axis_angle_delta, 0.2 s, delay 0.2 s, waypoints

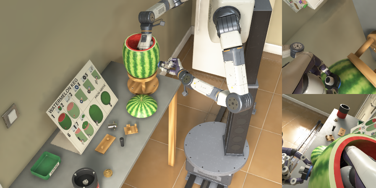R 431 27 231, -30 6 -95, 40 91 -7, 0, tips 15 38 124, 16 54 126, 6 45 63, -10 43 56, -22 41 51. L 372 48 193, 94 -34 1, 34 93 14, 19, tips 15 -23 124, 14 -70 125, 7 -45 63, -10 -42 56, -22 -41 51. Base. Camera 323 1679 1593, 8 -71 -70, -100 -6 -5

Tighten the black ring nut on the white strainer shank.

right position: 0.1 0.0 0.0; rotation: -0.60 0.79 0.11 0.1; gripper: 0.0; thumb: 0.2 1.3 -0.4; index: 0.2 -1.1 -0.4; middle: 0.0 0.0 0.0; ring: 0.0 0.0 0.0; little: 0.1 -0.1 0.1
left position: 0.1 0.2 0.1; rotation: 0.94 -0.34 0.01 48.4; gripper: 0.3; thumb: 0.0 -1.4 -0.3; index: 0.2 1.4 -0.3; middle: 0.0 0.0 0.1; ring: 0.0 0.0 0.0; little: 0.0 0.0 0.0
base: 0.0 0.0 0.0
